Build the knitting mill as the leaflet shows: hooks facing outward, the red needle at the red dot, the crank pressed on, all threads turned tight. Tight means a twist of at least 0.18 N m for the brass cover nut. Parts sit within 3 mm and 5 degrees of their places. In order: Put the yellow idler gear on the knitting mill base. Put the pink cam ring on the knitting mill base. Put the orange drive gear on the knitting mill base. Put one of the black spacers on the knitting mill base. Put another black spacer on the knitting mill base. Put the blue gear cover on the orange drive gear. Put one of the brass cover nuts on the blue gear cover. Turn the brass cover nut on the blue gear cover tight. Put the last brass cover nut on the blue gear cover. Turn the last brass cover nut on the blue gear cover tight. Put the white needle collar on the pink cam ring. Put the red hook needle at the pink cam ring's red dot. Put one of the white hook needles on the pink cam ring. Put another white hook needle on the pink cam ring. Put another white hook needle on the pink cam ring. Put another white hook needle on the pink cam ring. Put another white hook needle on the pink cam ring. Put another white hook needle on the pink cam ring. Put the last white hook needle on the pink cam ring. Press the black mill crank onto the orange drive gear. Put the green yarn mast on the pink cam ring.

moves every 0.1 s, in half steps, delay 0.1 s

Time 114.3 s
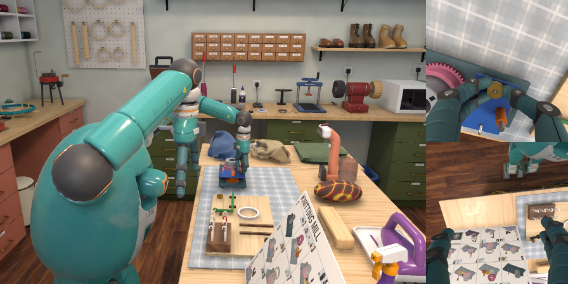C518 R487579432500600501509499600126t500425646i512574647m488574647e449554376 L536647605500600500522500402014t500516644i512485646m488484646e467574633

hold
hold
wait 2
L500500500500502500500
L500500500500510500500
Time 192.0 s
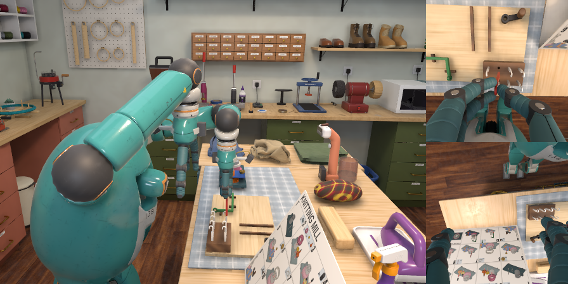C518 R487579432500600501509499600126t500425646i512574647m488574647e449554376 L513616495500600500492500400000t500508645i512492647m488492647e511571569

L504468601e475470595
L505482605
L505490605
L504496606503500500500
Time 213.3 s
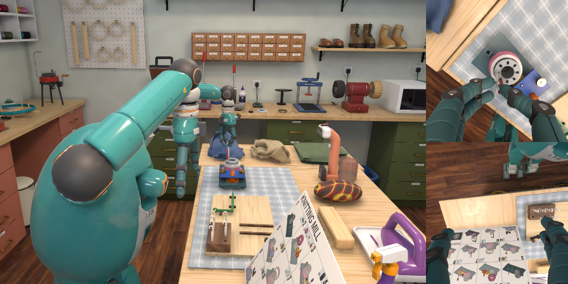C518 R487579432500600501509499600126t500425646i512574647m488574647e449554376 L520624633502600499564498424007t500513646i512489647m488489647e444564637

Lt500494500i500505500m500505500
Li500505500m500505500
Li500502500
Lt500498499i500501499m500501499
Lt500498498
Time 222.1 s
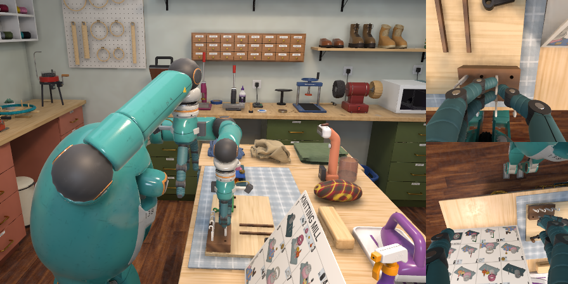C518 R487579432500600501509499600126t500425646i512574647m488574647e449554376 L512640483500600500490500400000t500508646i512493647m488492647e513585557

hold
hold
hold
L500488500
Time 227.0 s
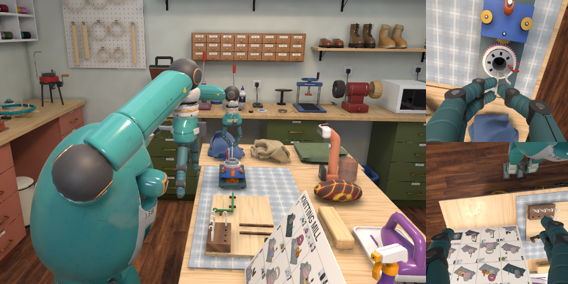C518 R487579432500600501509499600126t500425646i512574647m488574647e449554376 L525626635503600500400503492000t500508645i512492647m488492646e448567637

L500522500
L500514500
L500506500
hold
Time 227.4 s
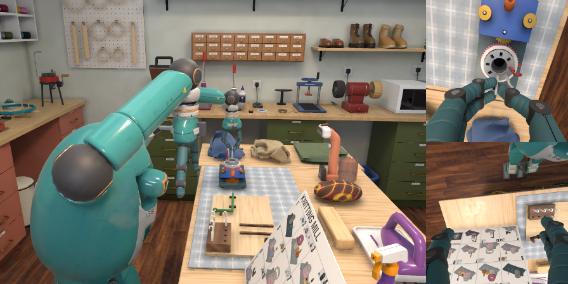C518 R487579432500600501509499600126t500425646i512574647m488574647e449554376 L525630635503600500400503492000t500508645i512492647m488492646e448567638

hold
Lm500501500
Lt500499500i500501500
L500498500t500501500i500499500m500499500
L500488500t500502500i500498500m500498500
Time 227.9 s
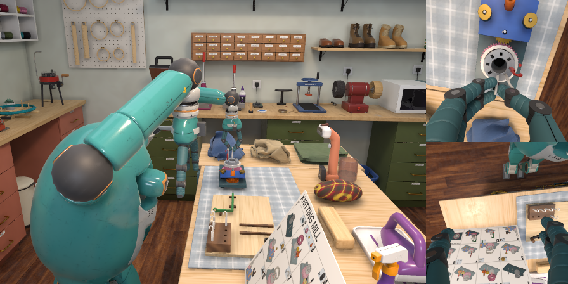C518 R487579432500600501509499600126t500425646i512574647m488574647e449554376 L525630635503600500400503492000t500508645i512492647m488491647e448567638

L499474496500498500500
L497460479500492500500
L494458454500486500500t500503500i500498500m500499500
L493476426501478501500
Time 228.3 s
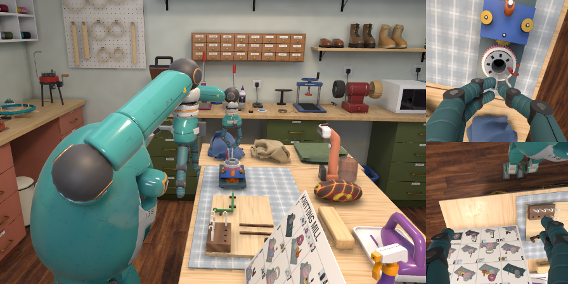C518 R487579432500600501509499600126t500425646i512574647m488574647e449554376 L525624632503600500401503488003t500510645i512490647m488489647e448566637

L491498403500472503500
L490510393499468501500
L490510393499468501500
L490510393499468501500e539510492
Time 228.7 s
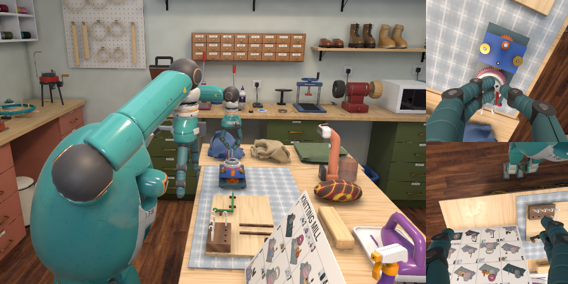C518 R487579432500600501509499600126t500425646i512574647m488574647e449554376 L523623611503600500406503467007t500512645i512489647m488489647e452568637

L490510393500468500500
L490510393500468500500
L489512395500466503500
L490510396499466501500
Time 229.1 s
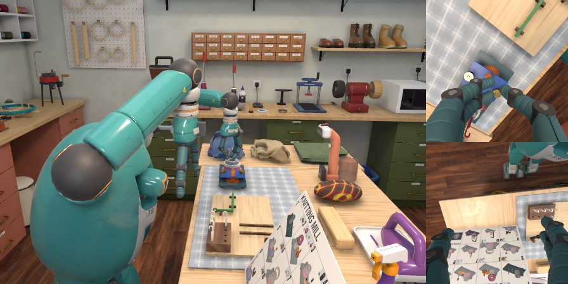C518 R487579432500600501509499600126t500425646i512574647m488574647e449554376 L521625587502600501416503446007t500513645i512489647m488489647e464571634

L492510395499468501500e573520467
L492510395499468501500e577518458
L490512393499466501500e578516449
L490510393500466500500
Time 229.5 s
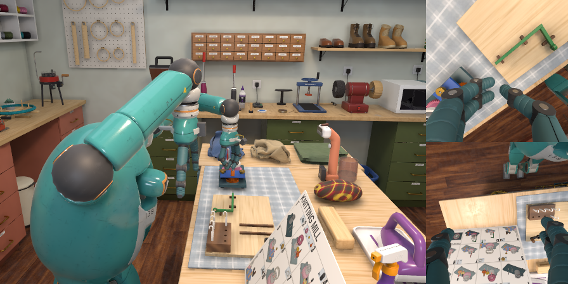C518 R487579432500600501509499600126t500425646i512574647m488574647e449554376 L519628563501600501432501427007t500513645i512489647m488489647e481576624

L492510395500468500500
L492512395499468501500
L492510395497466500500
L490510393497466500500
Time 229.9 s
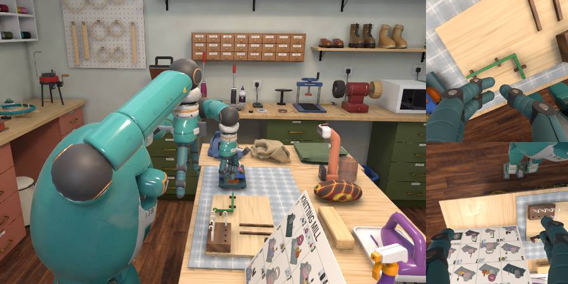C518 R487579432500600501509499600126t500425646i512574647m488574647e449554376 L517630539500600501452501412007t500513645i512489647m488489647e498579608

L490510393499468501500e555502408
L490510393500468500500
L492510398500468500500
L492508408497472500500
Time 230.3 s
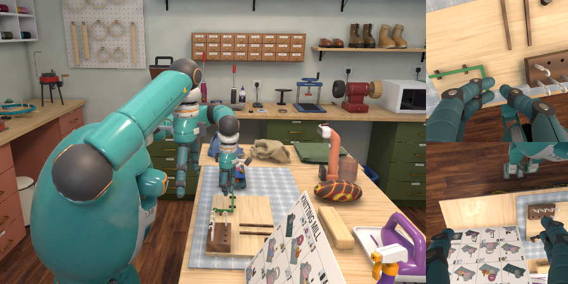C518 R487579432500600501509499600126t500425646i512574647m488574647e449554376 L515632515500600501475501403007t500513645i512489647m488489647e509580586

L493506423497476500500
L495506440499482499500
L497504457499488499500
L498502477
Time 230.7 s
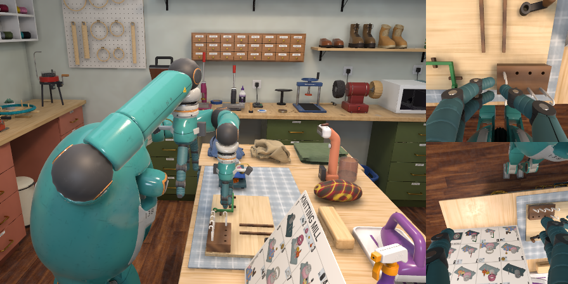C518 R487579432500600501509499600126t500425646i512574647m488574647e449554376 L513634500500600500491500400007t500513645i512489647m488489647e512580573

L499500493500498500500
L500500500
hold
L501502501
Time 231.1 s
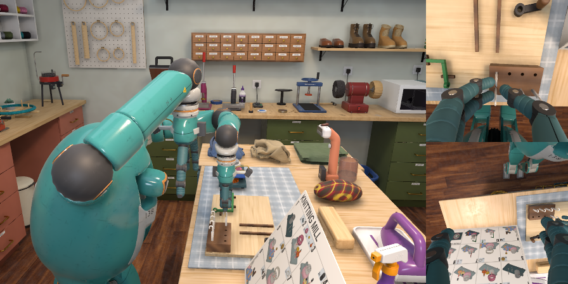C518 R487579432500600501509499600126t500425646i512574647m488574647e449554376 L513634498500600500493500400007t500513645i512489647m488489647e512580572

L500512500499502501500
L500524500499504501500
L499530501
L499526501
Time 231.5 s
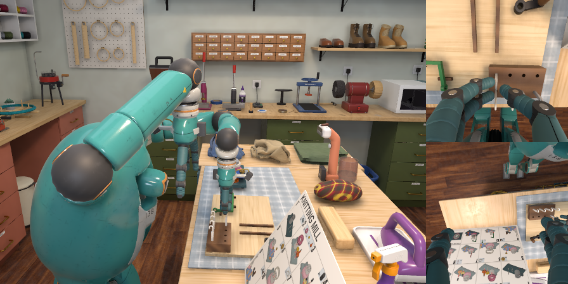C518 R487579432500600501509499600126t500425646i512574647m488574647e449554376 L513638498499600500491500400007t500513645i512489647m488489647e512583573

L500516500
hold
hold
Lt500496500i500505500m500504500
Lt500495500m500505500
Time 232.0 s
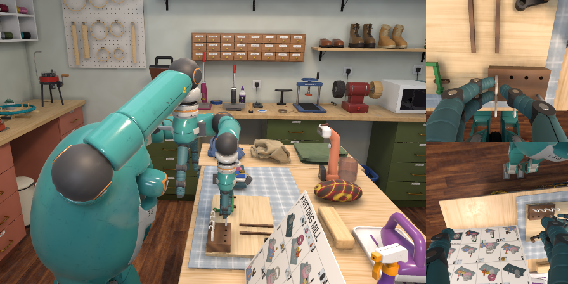C518 R487579432500600501509499600126t500425646i512574647m488574647e449554376 L513640498500600500491500400007t500512645i512489647m488489647e512584573

Li500506500m500505500
Lt500495500i500505500m500505500
Lt500498499i500502499m500501499
hold
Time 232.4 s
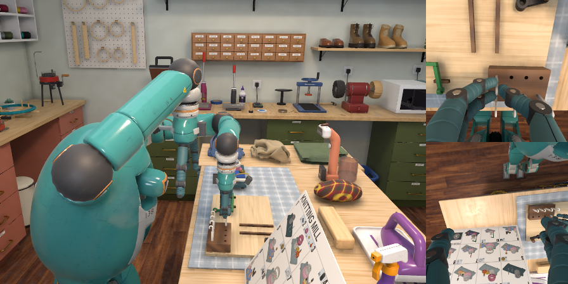C518 R487579432500600501509499600126t500425646i512574647m488574647e449554376 L513640498500600500491500400000t500509646i512493648m488493647e512584573

hold
hold
hold
L500486500
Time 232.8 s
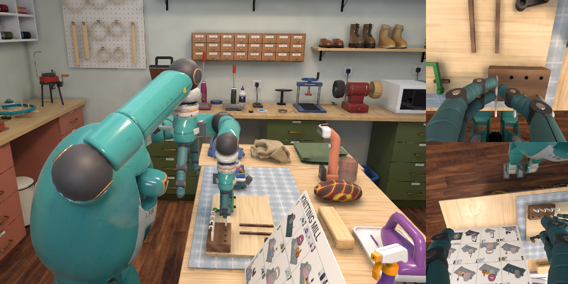C518 R487579432500600501509499600126t500425646i512574647m488574647e449554376 L513640498500600500491500400000t500509645i512493647m488492647e512584573

L500470500
L500450500
L500436506500496500500
L504432531501474499500
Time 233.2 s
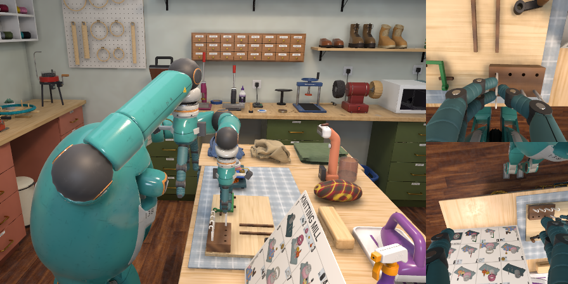C518 R487579432500600501509499600126t500425646i512574647m488574647e449554376 L513632498500600500491500400000t500509645i512493647m488492646e512579573

L508440563500448500500
L511462587500428500500
L513482601501416501500
L513494604501412501500e459482598
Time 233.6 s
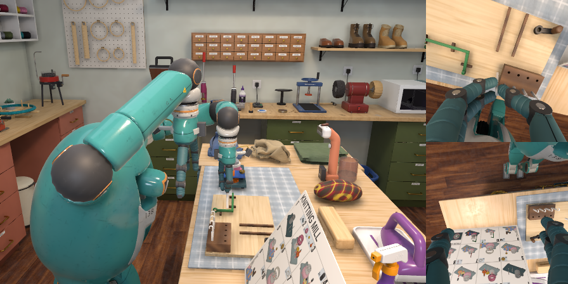C518 R487579432500600501509499600126t500425646i512574647m488574647e449554376 L515621513500600500534500406000t500509645i512493647m488492646e506573589

L513496604500410500500
L513498604500410500500
L513498604499410501500
L513498604499412501500
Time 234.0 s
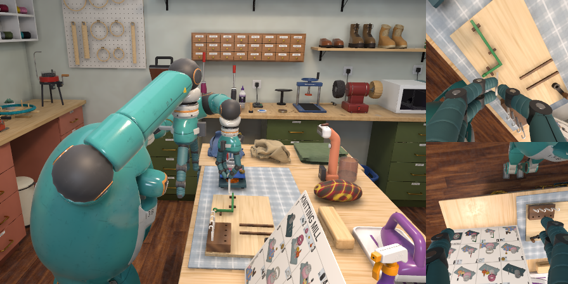C518 R487579432500600501509499600126t500425646i512574647m488574647e449554376 L518620536500600499586500449000t500509645i512493647m488492646e494570610

L514498603501412501500
L514498603501412501500
L514498603500410500500
L513496604500410500500
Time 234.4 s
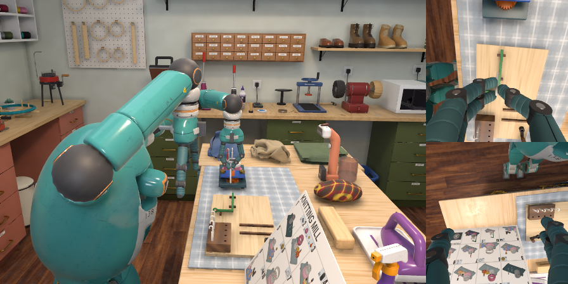C518 R487579432500600501509499600126t500425646i512574647m488574647e449554376 L521620560500600499599500514000t500509645i512493647m488492646e479569624

L513498604500412500500
L513498601500412500500
L514498603500410500500
L514498603500412500500
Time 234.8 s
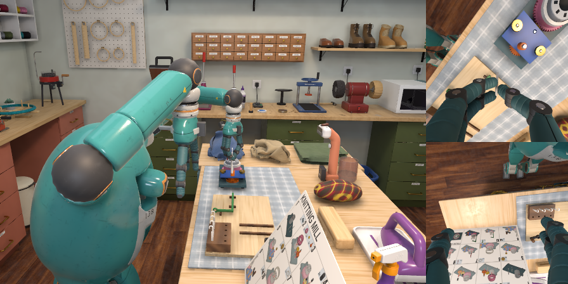C518 R487579432500600501509499600126t500425646i512574647m488574647e449554376 L524619583501600499568500574000t500509645i512493647m488492646e465567632

L515498604500412500500
L514496603500412500500
L514496603500412500500
L514498603500412500500
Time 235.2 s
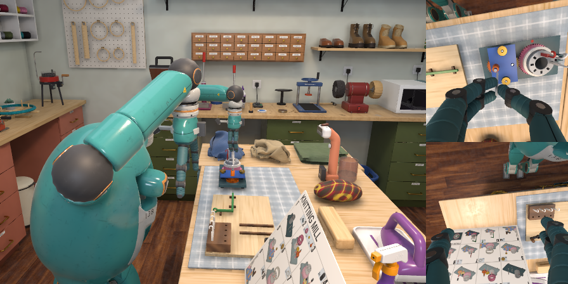C518 R487579432500600501509499600126t500425646i512574647m488574647e449554376 L527619606502600499506501600000t500509645i512493647m488492646e456567635

L514498603500412500500
L513500596501418501500
L512506583501428501500
L507516553501454499500
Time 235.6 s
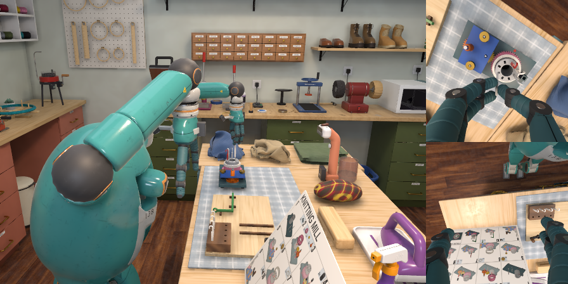C518 R487579432500600501509499600126t500425646i512574647m488574647e449554376 L529619628501600500445501583000t500509645i512493647m488492646e454567636

L504520523501480499500
L501514504
L500506500
hold
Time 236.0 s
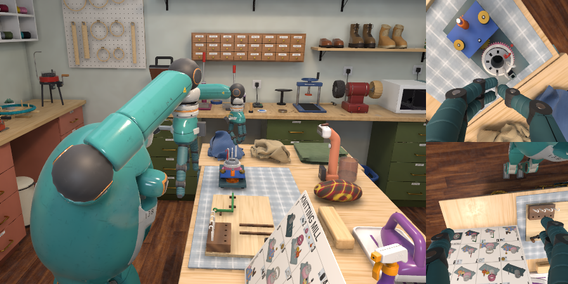C518 R487579432500600501509499600126t500425646i512574647m488574647e449554376 L530622633502600501433500574000t500509645i512493647m488492646e454568636

L500498500500500500500
L500500500
L501506499499498501500
L501512499496496501500
L500514500
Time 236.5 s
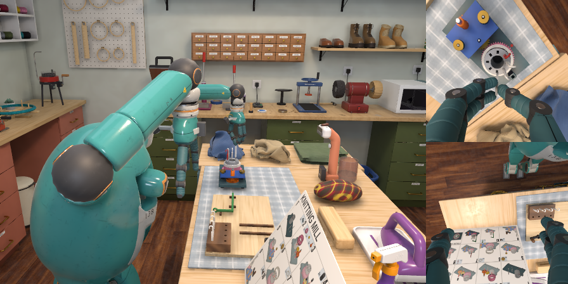C518 R487579432500600501509499600126t500425646i512574647m488574647e449554376 L530623633501600500432501573000t500509645i512493647m488492646e455568636

L500516500
L500524500
L500530500
L500524500
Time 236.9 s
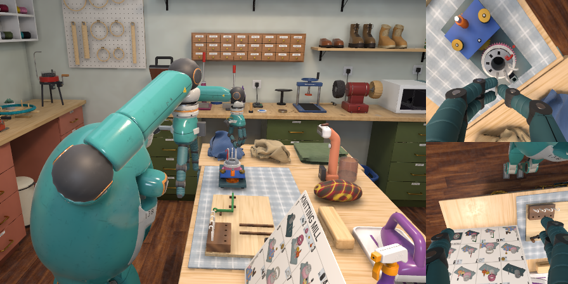C518 R487579432500600501509499600126t500425646i512574647m488574647e449554376 L530627633501600499431501573000t500509645i512493647m488492646e454569636

L500516500
hold
L500502500
hold
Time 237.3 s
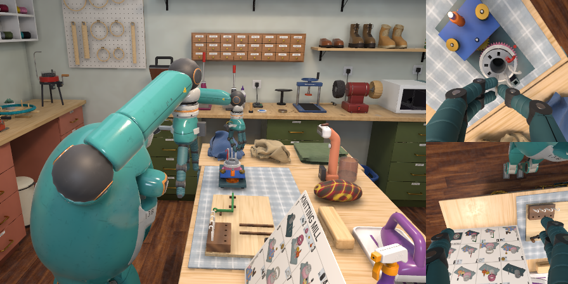C518 R487579432500600501509499600126t500425646i512574647m488574647e449554376 L530630633501600499431501573000t500509645i512493647m488492646e454569637

hold
Lt500499500i500501500m500501500
Lt500501500i500501500m500501500
Lt500502500i500498500m500498500
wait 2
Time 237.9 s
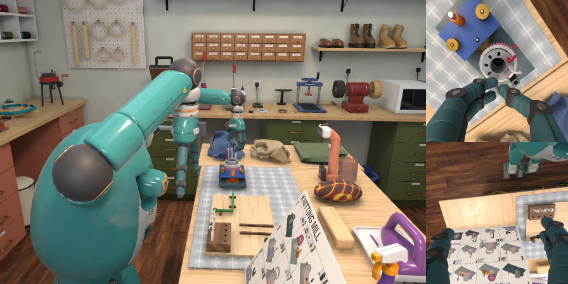C518 R487579432500600501509499600126t500425646i512574647m488574647e449554376 L530630633501600499431501573002t500510645i512492647m488491647e454569637

hold
L500494500
L500482500
L497474484500512500500i500499500
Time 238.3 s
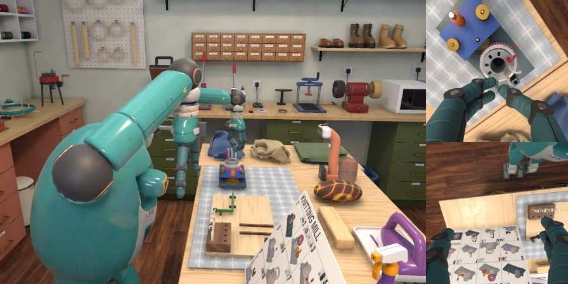C518 R487579432500600501509499600126t500425646i512574647m488574647e449554376 L530629633501600499431501573003t500511645i512491647m488490647e454569636

L490474456500532500500
L484484428501552501500t500502500i500498500m500498500
L482494408501566501500
L482502398500574500500
